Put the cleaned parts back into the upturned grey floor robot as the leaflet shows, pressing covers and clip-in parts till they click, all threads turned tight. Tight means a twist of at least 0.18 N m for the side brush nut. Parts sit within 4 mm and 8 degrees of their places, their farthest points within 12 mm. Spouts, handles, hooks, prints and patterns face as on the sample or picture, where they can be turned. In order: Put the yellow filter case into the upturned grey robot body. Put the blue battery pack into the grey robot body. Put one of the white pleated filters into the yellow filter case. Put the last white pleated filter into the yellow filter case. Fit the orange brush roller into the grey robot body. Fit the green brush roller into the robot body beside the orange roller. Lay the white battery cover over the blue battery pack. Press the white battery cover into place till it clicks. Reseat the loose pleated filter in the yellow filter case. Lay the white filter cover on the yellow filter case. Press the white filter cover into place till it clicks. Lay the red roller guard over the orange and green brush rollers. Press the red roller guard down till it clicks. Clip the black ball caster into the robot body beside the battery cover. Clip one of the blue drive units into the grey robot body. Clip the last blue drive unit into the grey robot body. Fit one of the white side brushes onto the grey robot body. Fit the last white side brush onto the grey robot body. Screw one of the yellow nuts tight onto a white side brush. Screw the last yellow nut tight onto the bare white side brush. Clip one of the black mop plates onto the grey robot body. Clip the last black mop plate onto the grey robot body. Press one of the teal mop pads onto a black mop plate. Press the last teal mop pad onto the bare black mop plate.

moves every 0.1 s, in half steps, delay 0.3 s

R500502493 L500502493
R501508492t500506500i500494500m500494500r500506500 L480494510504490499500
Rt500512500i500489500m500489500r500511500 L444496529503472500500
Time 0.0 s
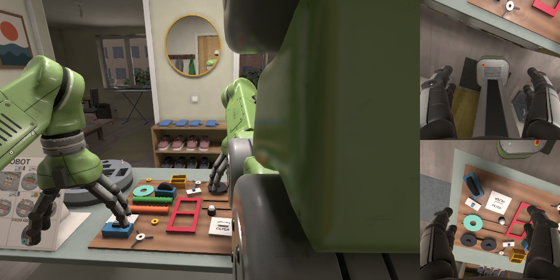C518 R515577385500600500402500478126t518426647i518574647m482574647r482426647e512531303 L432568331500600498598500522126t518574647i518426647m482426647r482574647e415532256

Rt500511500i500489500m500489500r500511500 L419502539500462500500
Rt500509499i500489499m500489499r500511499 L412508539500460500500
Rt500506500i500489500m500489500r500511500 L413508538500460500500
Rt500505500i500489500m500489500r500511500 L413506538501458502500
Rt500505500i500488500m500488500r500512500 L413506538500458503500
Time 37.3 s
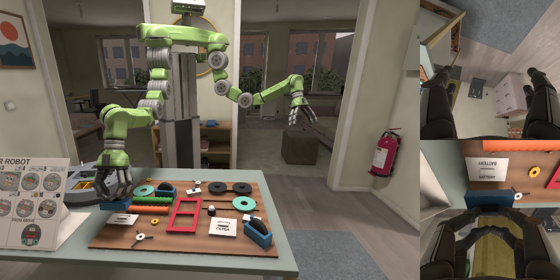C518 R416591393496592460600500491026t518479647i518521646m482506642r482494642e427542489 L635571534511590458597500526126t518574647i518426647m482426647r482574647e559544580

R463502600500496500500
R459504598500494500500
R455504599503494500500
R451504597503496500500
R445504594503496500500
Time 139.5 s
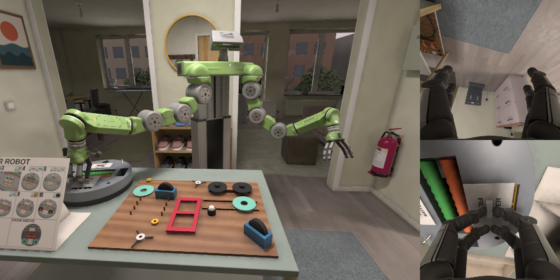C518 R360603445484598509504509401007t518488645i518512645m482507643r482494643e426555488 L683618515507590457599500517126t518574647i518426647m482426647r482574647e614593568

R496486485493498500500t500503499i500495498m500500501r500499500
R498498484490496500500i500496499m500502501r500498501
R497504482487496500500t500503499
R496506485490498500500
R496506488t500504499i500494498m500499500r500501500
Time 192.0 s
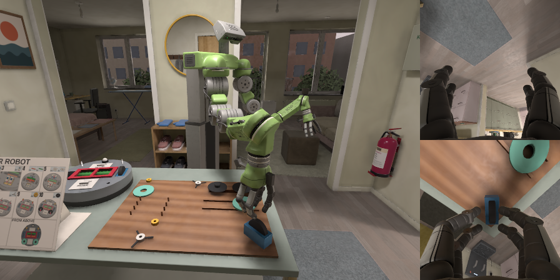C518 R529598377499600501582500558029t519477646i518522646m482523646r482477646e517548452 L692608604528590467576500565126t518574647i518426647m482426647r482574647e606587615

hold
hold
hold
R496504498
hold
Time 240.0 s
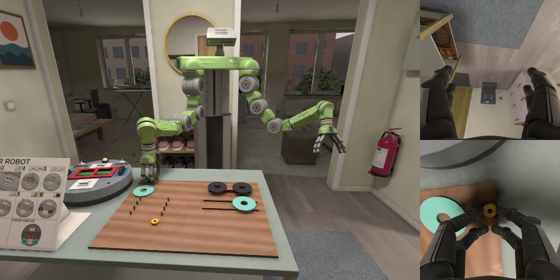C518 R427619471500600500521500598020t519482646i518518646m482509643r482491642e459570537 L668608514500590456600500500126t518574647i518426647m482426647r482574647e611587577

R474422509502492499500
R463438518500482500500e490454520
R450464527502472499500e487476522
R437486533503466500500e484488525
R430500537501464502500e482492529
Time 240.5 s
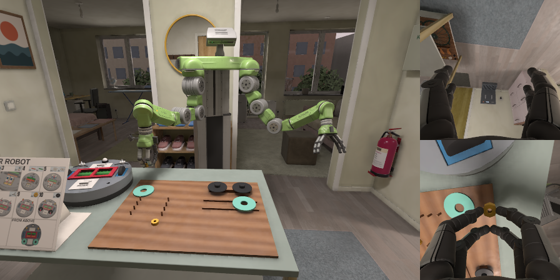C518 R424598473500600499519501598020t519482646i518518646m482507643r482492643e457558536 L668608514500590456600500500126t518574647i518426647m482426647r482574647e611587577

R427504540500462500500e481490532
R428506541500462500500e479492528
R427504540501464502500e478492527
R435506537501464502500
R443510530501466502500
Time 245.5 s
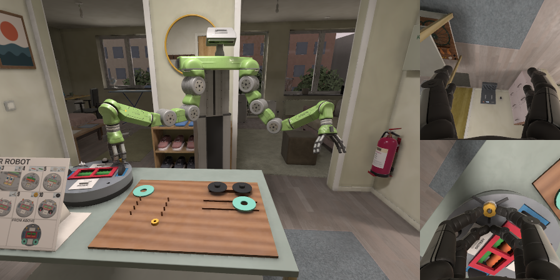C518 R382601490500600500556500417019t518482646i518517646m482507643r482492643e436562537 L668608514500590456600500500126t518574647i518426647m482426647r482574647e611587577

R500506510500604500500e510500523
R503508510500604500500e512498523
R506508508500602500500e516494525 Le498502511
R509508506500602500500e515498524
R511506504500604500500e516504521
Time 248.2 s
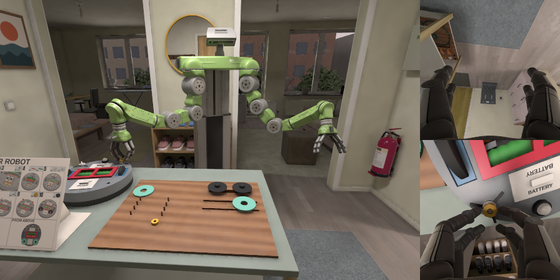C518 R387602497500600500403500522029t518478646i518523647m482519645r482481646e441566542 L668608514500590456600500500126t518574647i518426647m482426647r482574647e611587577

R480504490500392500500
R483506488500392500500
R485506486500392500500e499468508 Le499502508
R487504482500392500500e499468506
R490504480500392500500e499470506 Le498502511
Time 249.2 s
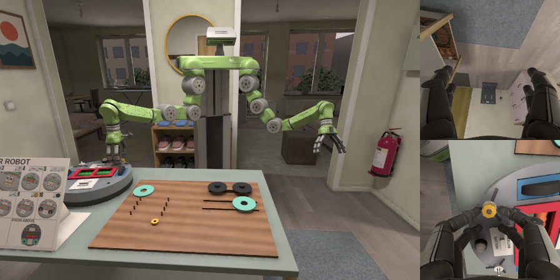C518 R381602492500600500506500400030t518477646i518523647m482523647r482477647e438555539 L668608514500590456600500500126t518574647i518426647m482426647r482574647e611587577

R509504486500392500500e513500510
R510504487500392500500
R513506490500392500500e516496515
R514506495500392500500e518502517
R513506498500392500500e517502520
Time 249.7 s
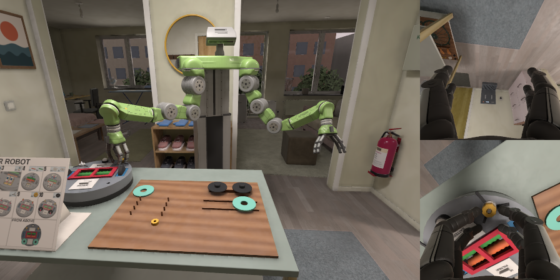C518 R384602489500600500589500454030t518477646i518523647m482523647r482477647e438553538 L668608514500590456600500500126t518574647i518426647m482426647r482574647e611587577

R513504500500392500500e518502521
R512504503500390500500e517502522
R509506506500390500500e517506522
R508506507500392500500e515504524
R506506511501392502500e515502524
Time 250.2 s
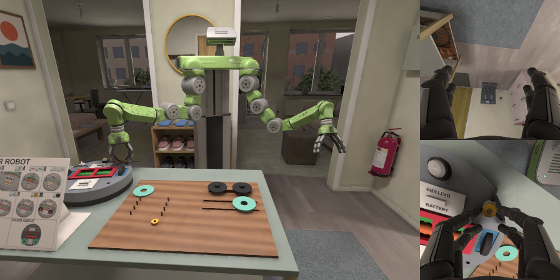C518 R388602489500600500586500551030t518477646i518523647m482523647r482477647e441553539 L668608514500590456600500500126t518574647i518426647m482426647r482574647e611587577

R501504512501390502500e514500525
R498504514502390499500e510504523
R495504514502392499500e507504522
R491506512500392500500e506500521
R489506508500390500500e504496519
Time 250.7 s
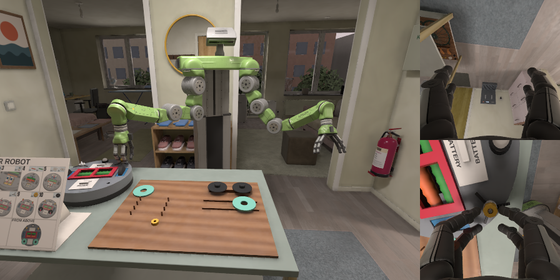C518 R390602493500600500500500600030t518477646i518523647m482523647r482477647e444555542 L668608514500590456600500500126t518574647i518426647m482426647r482574647e611587577

R486506508500390500500e502490519
R485506506502398499500e500488517
R488504501502438499500
R495504496500478500500
hold
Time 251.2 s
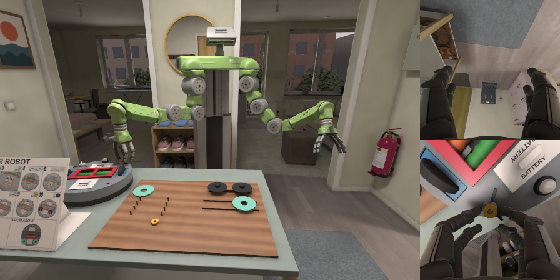C518 R388602497500600500415500553030t518477646i518523647m482523647r482477647e444555544 L668608514500590456600500500126t518574647i518426647m482426647r482574647e611587577

hold
R496504498t500502500i500497500m500497500r500503500
R496504498500508500500t500507500i500491500m500492500r500509500
R501504494500542500500t500511500i500488500m500489500r500512500
R507504490500580500500t500510501i500494500m500495500r500505500
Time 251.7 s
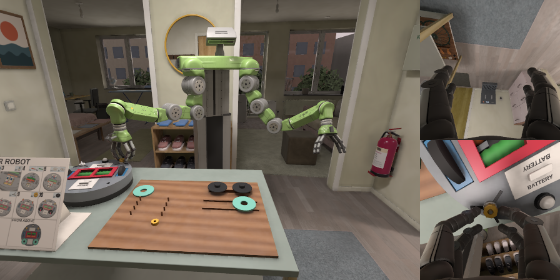C518 R387602497500600500407500536030t518477646i518523647m482522647r482477647e443555544 L668608514500590456600500500126t518574647i518426647m482426647r482574647e611587577

R509506486502600499500t500499500i500500499m500495500r500505500
R508508484502604499500t500504498i500491497m500497499r500504499
R504508482500604500500t500507496i500485494m500492496r500509496
R501506482500602500500t500512495i500481493m500488494r500512494
R498506481500602500500
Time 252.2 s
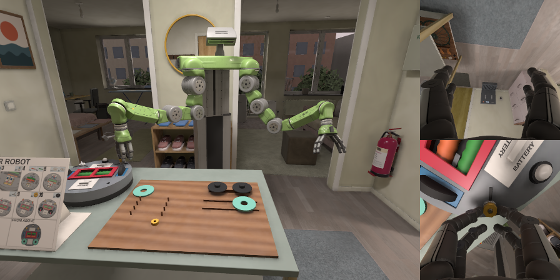C518 R389602495500600500444500583023t518481648i518520648m482513647r482487647e444557543 L668608514500590456600500500126t518574647i518426647m482426647r482574647e611587577

R496506481500602500500i500483494m500494498e496506501
R493506480500604500500r500505498e497498502
R490506483500604500500e495494504
R486504485500602500500e492496503 Le502502509
R485506486499602498500e492498503
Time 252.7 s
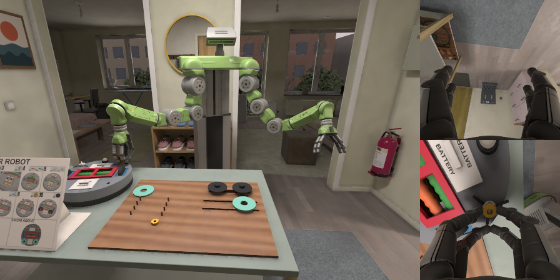C518 R390602491500600500536500593020t518482647i518518647m482507643r482494643e442562540 L668608514500590456600500500126t518574647i518426647m482426647r482574647e611587577

R483506488500604500500e491500504 Le500502510
R481506492500604500500e492500506
R481506494500602500500e494496512
R480506497500602500500e493500510 Le500502510
R483506500500604500500e495500514
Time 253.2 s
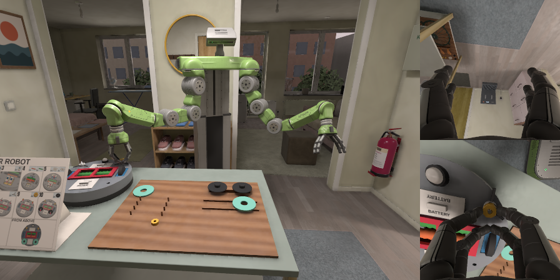C518 R387602489500600500597500523020t518482647i518518647m482506644r482494644e439562537 L668608514500590456600500500126t518574647i518426647m482426647r482574647e611587577

R482506503500604500500e498498517
R485506506500602500500e499500518
R486506508500602500500e500500520
R490506510500604500500e504498522
R491506512500604500500e505498524
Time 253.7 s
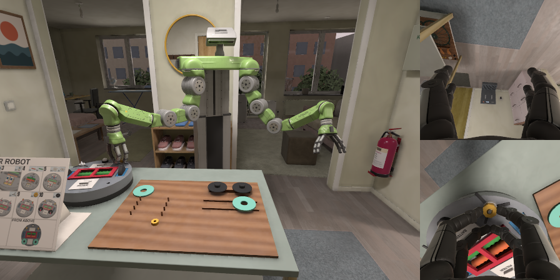C518 R383602490500600500574500433020t518482647i518518647m482506644r482494644e437562536 L668608514500590456600500500126t518574647i518426647m482426647r482574647e611587577

R494506512500602500500e506498521
R498506511502602499500e508500521
R501506512500602500500e508500521
R503506510500604500500e512498523
R507506510500604500500e515494524 Le500502510
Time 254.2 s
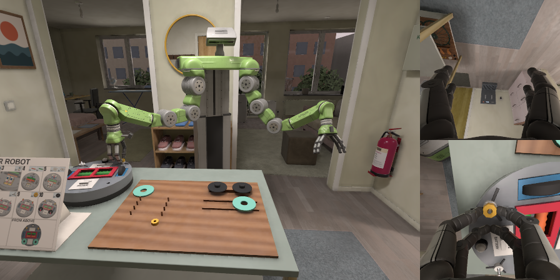C518 R381602494500600499487499401020t518482647i518518647m482506644r482494644e437563539 L668608514500590456600500500126t518574647i518426647m482426647r482574647e611587577

R509506506500602500500e516496521
R511506504502602499500e514502519
R511506502502604499500e514504519
R513506498500604500500e512512516 Le502502509
R512506496500596500500
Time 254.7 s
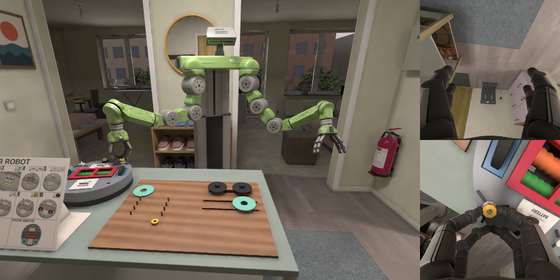C518 R384602497499600500411499454020t518482647i518518647m482506644r482494644e439563541 L668608514500590456600500500126t518574647i518426647m482426647r482574647e611587577

R506506495500560500500
hold
hold
hold
Rt500505498i500491497m500498499r500503499
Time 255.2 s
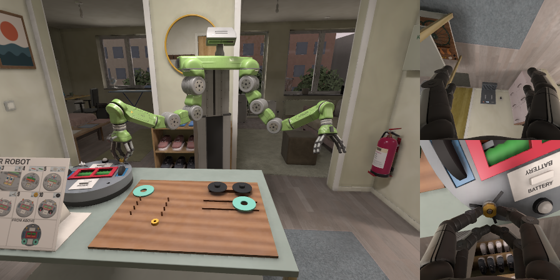C518 R387602497499600500404499528020t518482647i518518647m482506644r482494644e441567542 L668608514500590456600500500126t518574647i518426647m482426647r482574647e611587577

Rt500499500i500499500m500499500r500501500
Ri500501500m500501500r500499500
Rt500499500i500502500m500502500r500498500
Rt500498500i500502500m500502500r500498500
Rt500497500i500503500m500503500r500497500
Rt500495500i500504499m500511501r500489501
Rt500498500i500503499m500512502r500488502
Ri500501499m500510502r500489502
Rt500501500m500506502
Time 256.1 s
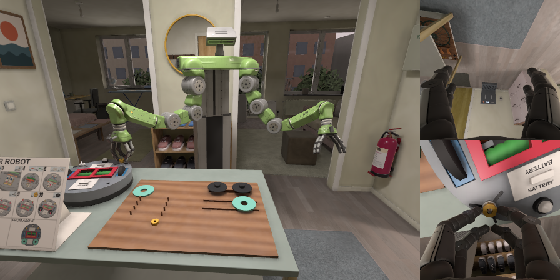C518 R387602497499600500404499527028t518478647i518522648m482510644r482491644e441567542 L668608514500590456600500500126t518574647i518426647m482426647r482574647e611587577

R493506498500478500500r500496501
R488506497500436500500
R482506496502406499500m500501500
R481504494500398500500m500501500
R481504492500398500500
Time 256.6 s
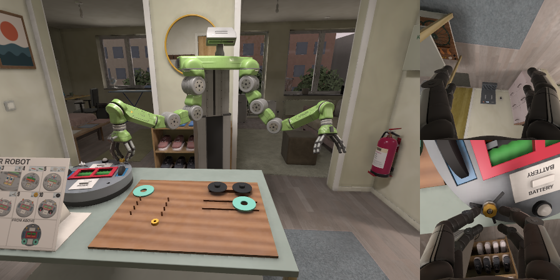C518 R386602497499600500401499515031t518477647i518523647m482522647r482478646e441567542 L668608514500590456600500500126t518574647i518426647m482426647r482574647e611587577

R483506488500398500500e497468510 Le500504510
R486506485500396500500
R488504484500396500500
R491504482500398500500
R493506480500398500500
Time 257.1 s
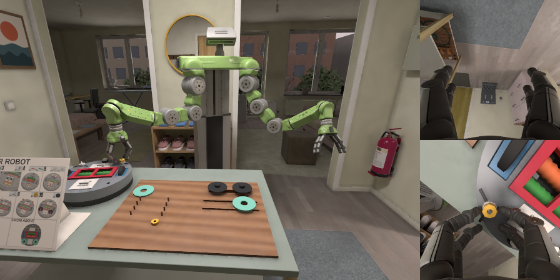C518 R382602496500600500431500427031t518477647i518523647m482523647r482477647e439561541 L668608514500590456600500500126t518574647i518426647m482426647r482574647e611587577

R496504481500398500500
R498504481500398500500e506472508 Le500504510
R503504480500398500500
R507504482500396500500e510488510
R508506484500396500500e511498512
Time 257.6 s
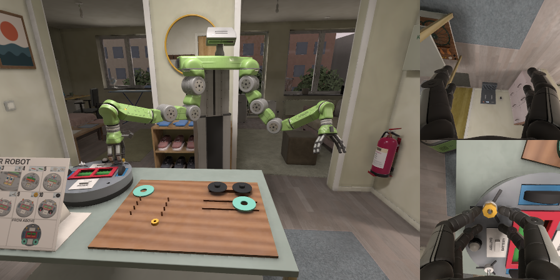C518 R381602492500600500521500402031t518477647i518523647m482523647r482477647e437555539 L668608514500590456600500500126t518574647i518426647m482426647r482574647e611587577

R510506487500398500500e512500513
R510504490500398500500e514498515
R511504492500398500500e515498516
R514506495500396500500e516500518
R513506498500396500500e517502520
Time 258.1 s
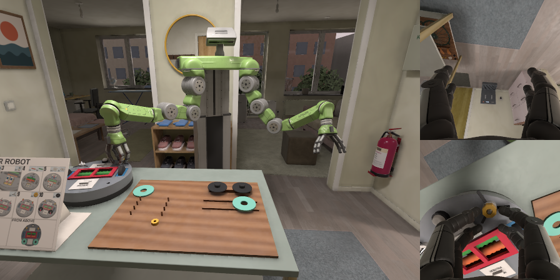C518 R384602489500600500593500462031t518477647i518523647m482523647r482477647e439553538 L668608514500590456600500500126t518574647i518426647m482426647r482574647e611587577

R511504502500398500500e517502522
R511504504501398502500e517504522
R508506507501396502500e517504522
R506506508502396499500e515502524
R504504509502398499500e512500523
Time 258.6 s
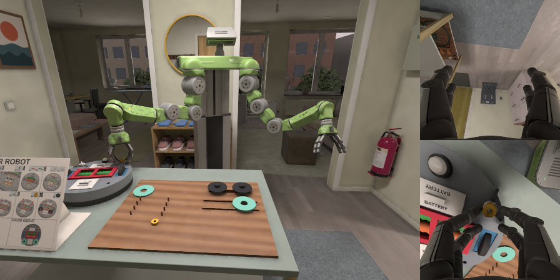C518 R388602489500600500584500555031t518477647i518523647m482523647r482477647e441553539 L668608514500590456600500500126t518574647i518426647m482426647r482574647e611587577

R501506512502398499500e512504523
R497504512500398500500e511502524
R496504511500396500500e510500523
R493504510500396500500e506500521
R490506510502396499500e504498519
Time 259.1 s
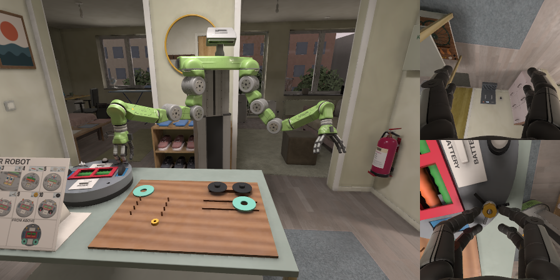C518 R390602493500600500502500600031t518477647i518523647m482523647r482477647e444555542 L668608514500590456600500500126t518574647i518426647m482426647r482574647e611587577

R486504508500396500500e503494518
R485504506500396500500e503490518
R488506504500420500500e503488518
R493506498500462500500e505490514
hold
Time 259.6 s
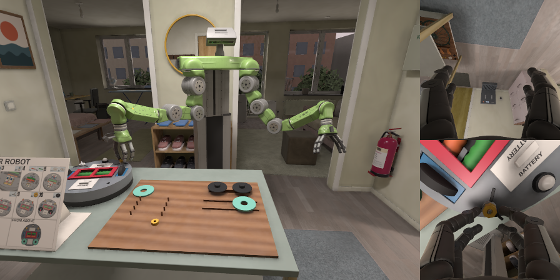C518 R388602497500600500418500558031t518477647i518523647m482523647r482477647e444556544 L668608514500590456600500500126t518574647i518426647m482426647r482574647e611587577

R498504497
hold
hold
Rt500506500i500495500m500494500r500506500
Rt500512500i500489500m500488500r500511500
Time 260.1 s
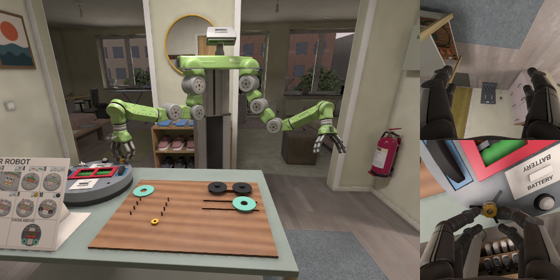C518 R387602497500600500406500534031t518477647i518523647m482523647r482477647e444554544 L668608514500590456600500500126t518574647i518426647m482426647r482574647e611587577

Rt500509500i500491500m500491500r500509500
Rt500503498i500495498m500496498r500504498
Rt500506496i500490495m500495496r500505496
Rt500508495i500487494m500493495r500508495
R499504496502522499500r500506497
R506502491500564500500t500511496i500487495m500494498r500506498
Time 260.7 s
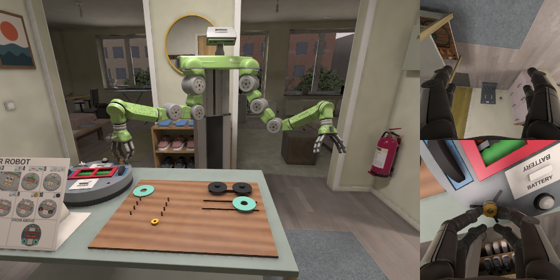C518 R387602497500600499406500534022t518482648i518520648m482513646r482486646e444554544 L668608514500590456600500500126t518574647i518426647m482426647r482574647e611587577

R508504487500594500500i500487496r500503500
R508504484500602500500m500497500
R505504484500602500500
R502504483500604500500
R498504481500604500500
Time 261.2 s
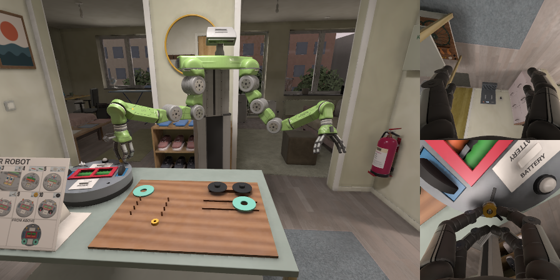C518 R389602496500600500428500569021t518482646i518518646m482507642r482493642e444557544 L668608514500590456600500500126t518574647i518426647m482426647r482574647e611587577

R496504481500602500500
R494504482500604500500
R491504482500604500500e494502499
R488504484500604500500e493494500
R485504486500602500500e492494503
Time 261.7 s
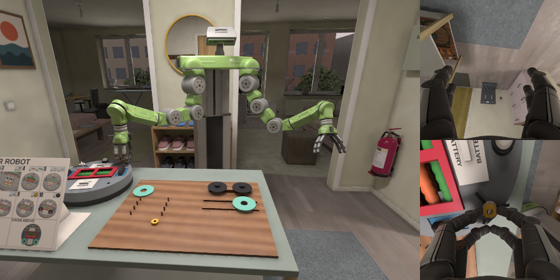C518 R390602492500600500515500599021t518482646i518518646m482507643r482493643e443562540 L668608514500590456600500500126t518574647i518426647m482426647r482574647e611587577

R483504488500602500500e494494505
R483504490500604500500e492498506 Le502502509
R481504494500604500500e493498508
R480506497500602500500e494496512
R483506500500602500500t501509497i499485495e495496514
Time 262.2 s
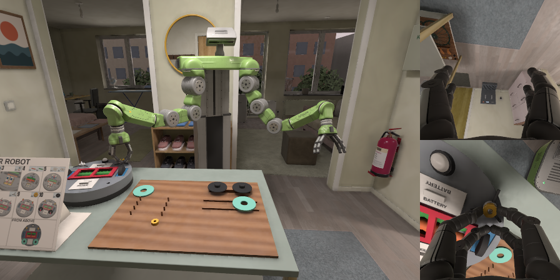C518 R387602489500600500590500543021t518482646i518519647m482507643r482493643e440563537 L668608514500590456600500500126t518574647i518426647m482426647r482574647e611587577

R482504503500604500500e496496515
R484504505500604500500e496500515 Le502502509
R486506508500602500500e500500517
R487506510502602499500e502498519
R491506512502602499500e503498520
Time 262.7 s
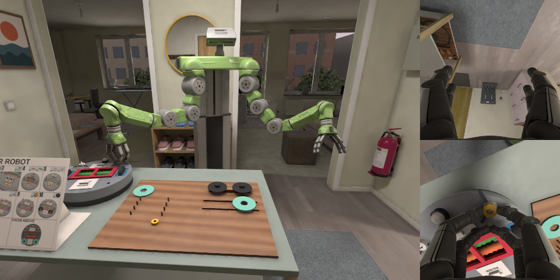C518 R383602489500600499586499450021t518482646i518519647m482507643r482493643e437563537 L668608514500590456600500500126t518574647i518426647m482426647r482574647e611587577

R494506512500604500500e507500522
R497504512500604500500e510500523
R501504512502602499500e510498523
R503506510502602499500e511498522
R504506509500602500500e515494524 Le500504510
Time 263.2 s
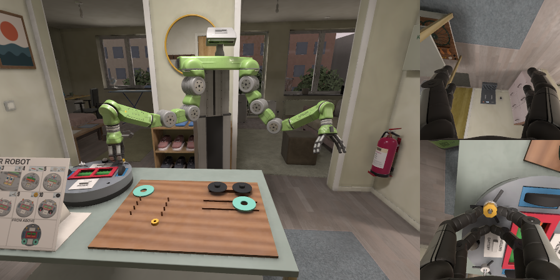C518 R381602493500600499507499400020t519482646i518519647m482507643r482493643e436563538 L668608514500590456600500500126t518574647i518426647m482426647r482574647e611587577

R509504508500602500500e515496524
R511504504500604500500e516500521
R511506502500604500500e514506519
R513506500500602500500e511512514 Le502504509
R512506496500602497500
